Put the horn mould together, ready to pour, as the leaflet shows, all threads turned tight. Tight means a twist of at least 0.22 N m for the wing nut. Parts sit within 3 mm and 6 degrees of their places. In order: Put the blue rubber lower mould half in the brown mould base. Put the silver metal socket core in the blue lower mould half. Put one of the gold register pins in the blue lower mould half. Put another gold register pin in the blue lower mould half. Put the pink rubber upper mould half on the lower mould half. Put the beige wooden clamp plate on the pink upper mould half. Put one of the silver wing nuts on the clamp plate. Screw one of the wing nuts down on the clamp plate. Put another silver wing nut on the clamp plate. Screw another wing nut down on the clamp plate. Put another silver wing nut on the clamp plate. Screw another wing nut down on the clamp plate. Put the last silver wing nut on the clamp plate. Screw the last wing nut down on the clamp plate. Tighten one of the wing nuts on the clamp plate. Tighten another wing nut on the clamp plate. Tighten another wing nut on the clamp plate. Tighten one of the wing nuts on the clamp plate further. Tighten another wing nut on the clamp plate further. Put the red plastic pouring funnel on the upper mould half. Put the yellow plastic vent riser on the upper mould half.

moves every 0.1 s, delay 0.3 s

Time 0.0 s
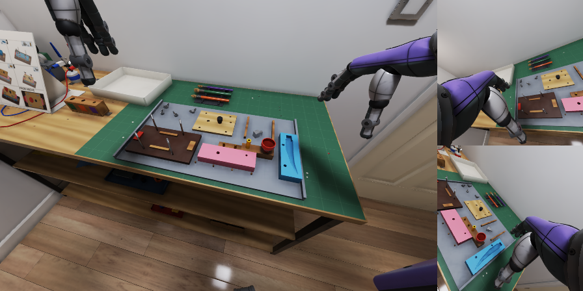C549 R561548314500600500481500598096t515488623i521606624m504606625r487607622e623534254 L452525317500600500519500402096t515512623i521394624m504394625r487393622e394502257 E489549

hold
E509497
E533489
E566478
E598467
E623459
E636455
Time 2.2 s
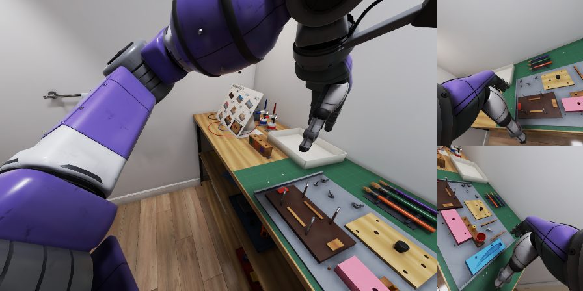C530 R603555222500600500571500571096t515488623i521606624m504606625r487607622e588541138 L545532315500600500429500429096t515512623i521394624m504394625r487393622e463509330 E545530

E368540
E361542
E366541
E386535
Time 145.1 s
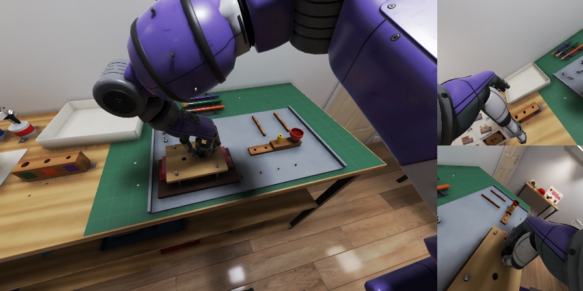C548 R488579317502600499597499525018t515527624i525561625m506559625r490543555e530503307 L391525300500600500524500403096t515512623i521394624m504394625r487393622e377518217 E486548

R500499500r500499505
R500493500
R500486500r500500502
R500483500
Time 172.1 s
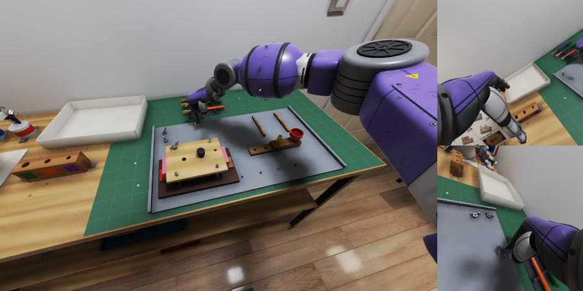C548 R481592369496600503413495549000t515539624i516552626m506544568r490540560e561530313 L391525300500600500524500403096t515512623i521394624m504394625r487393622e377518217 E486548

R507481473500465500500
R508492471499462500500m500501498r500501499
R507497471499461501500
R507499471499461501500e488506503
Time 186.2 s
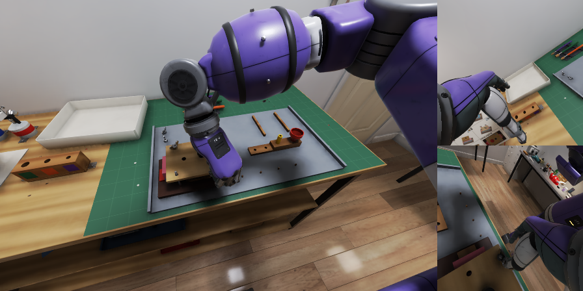C548 R500583301486598515568521429021t513524624i515577626m506543574r490540566e557513312 L391524300500600500524500403096t515512623i521394624m504394625r487393622e377518217 E486548

R515500499t506498501
R513500494t507501500
R508500489t506504500
R503500487t505506500
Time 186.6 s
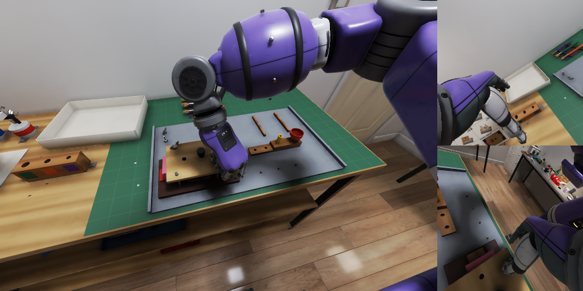C548 R504583306485598515568521430031t509514624i515577626m506543574r490540566e562514311 L391525300500600500524500403096t515512623i521394624m504394625r487393622e377518217 E486548

R501499491t503508500
Rt500509500
R500500499t498509499
Rt497508499
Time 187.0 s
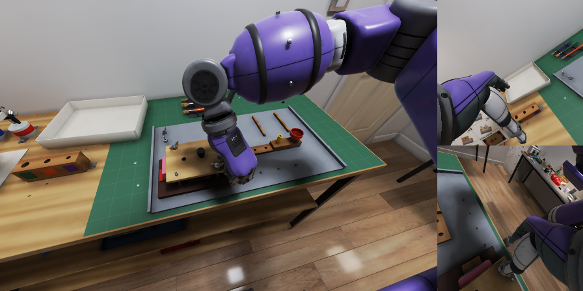C548 R508583302486598515568521430035t517510625i515577626m506543574r490540566e565514310 L391525300500600500524500403096t515512623i521394624m504394625r487393622e377518217 E486548

Rt496507499
hold
Rt496503500
Rt496502500
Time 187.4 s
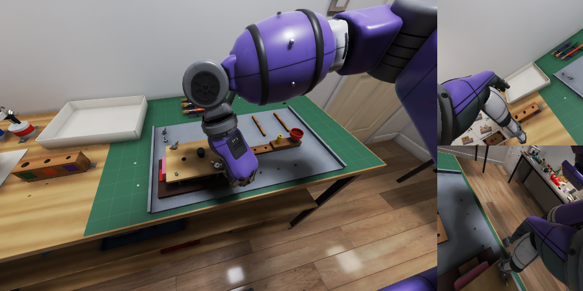C548 R508583301486598515568521429028t519517624i515577626m506543574r490540566e565514310 L391525300500600500524500403096t515512623i521394624m504394625r487393622e377518217 E486548

Rt496501500
Rt496500500
hold
Rt496499500
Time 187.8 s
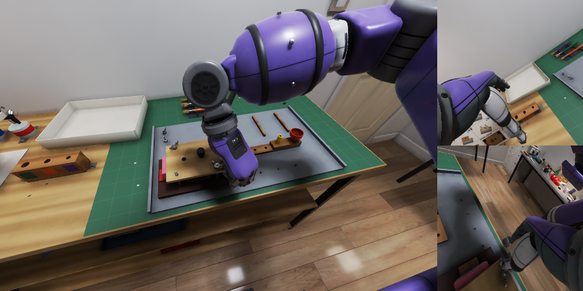C548 R508583301486598515568521429025t517520624i515577626m506543574r490540566e565514310 L391525300500600500524500403096t515512623i521394624m504394625r487393622e377518217 E486548

hold
R500497500t498505500i500494500
R499490500t500510500i500489500
R499483500t500512500i500487500e501487497
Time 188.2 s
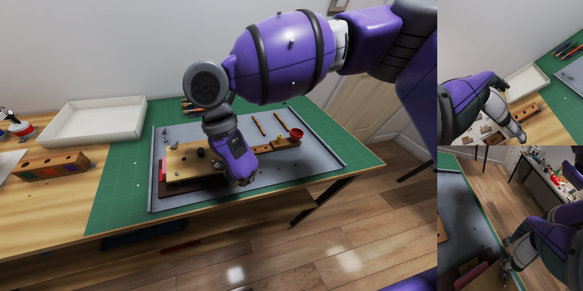C548 R508583301486598515568521429026t515520624i515577626m506543574r490540566e565514310 L391525300500600500524500403096t515512623i521394624m504394625r487393622e377518217 E486548

R498477501500501500500t499501500i500497500
R492474507499507500500t500506498i501493498m500500499r500500499
R480477517496518500500t500500499i500497500m500500501r500500501
R470483526494526501500t500503500i500495500
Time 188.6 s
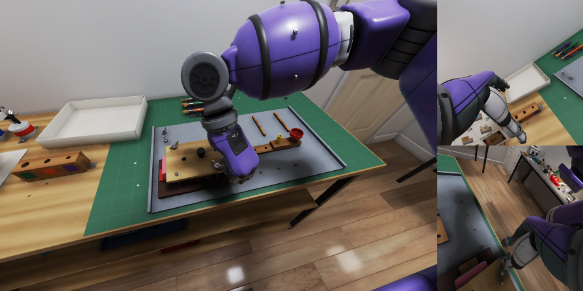C548 R508579301485598515568521429013t515528624i515568626m506543574r490540566e565511310 L391525300500600500524500403096t515512623i521394624m504394625r487393622e377518217 E486548

R464493531494531502500t500501501m500500501r500500501e475503505
R462499533494533503500t500502501e474506505
R462500534494534504500t500501500i500496499m500500499r500500499e476511505
R463501534495534505500t500506498i501493498m500500498r500500498e479511504
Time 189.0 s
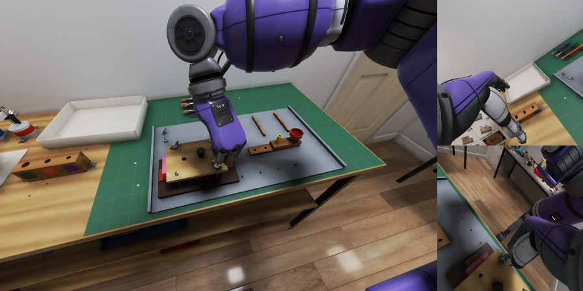C548 R500569308488598513548517414007t515531624i515563626m507543574r490540566e561509310 L391525300500600500524500403096t515512623i521394624m504394625r487393622e377518217 E486548

R462501533496534506500t500501500i500501500m499500500r500500499e481511503
R462501533497533506500m500500501r500500501e481511502
R461501533497534506500m500500501r500500501e482510501
R461500534499535507500e485510500
